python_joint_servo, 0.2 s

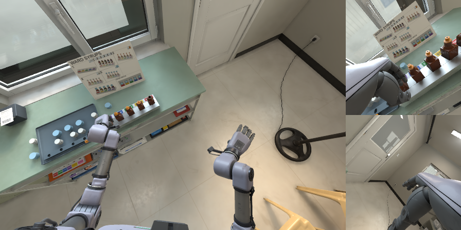R joints -26 7 135 140 58 -140, 390 -304 244, 37 -38 -85, 75 -42 51, 96, tips 15 -12 123, 26 105 124, 5 106 125, -16 106 122, -40 102 103. L joints -12 15 105 -10 -62 45, 418 401 141, 4 -1 -100, -82 -57 -3, 23, tips 15 -28 124, 22 -66 125, 5 -66 125, -11 -40 66, -27 -37 59. Torso joints 609. Base. Camera 216 6 916, 36 4 -93, 10 -99 0
right.servo_j([-0.447, 0.129, 2.353, 2.435, 1.008, -2.435])
right.gripper.move(0.096)
right.move_thumb(0.015, -0.012, 0.123)
right.move_index(0.026, 0.105, 0.124)
right.move_middle(0.005, 0.106, 0.125)
right.move_ring(-0.016, 0.106, 0.122)
right.move_little(-0.040, 0.102, 0.103)
left.servo_j([-0.204, 0.264, 1.834, -0.171, -1.086, 0.786])
left.gripper.move(0.023)
left.move_thumb(0.015, -0.028, 0.124)
left.move_index(0.022, -0.066, 0.125)
left.move_middle(0.005, -0.066, 0.125)
left.move_ring(-0.011, -0.040, 0.066)
left.move_little(-0.027, -0.037, 0.059)
torso.move(0.609)
base.move(0.000, 0.000, 0.000)

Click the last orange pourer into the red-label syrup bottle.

right.servo_j([-0.447, 0.124, 2.352, 2.430, 1.005, -2.437])
left.servo_j([-0.295, 0.376, 1.820, -0.212, -1.127, 1.099])
left.move_thumb(0.015, -0.027, 0.124)
left.move_ring(-0.011, -0.040, 0.065)
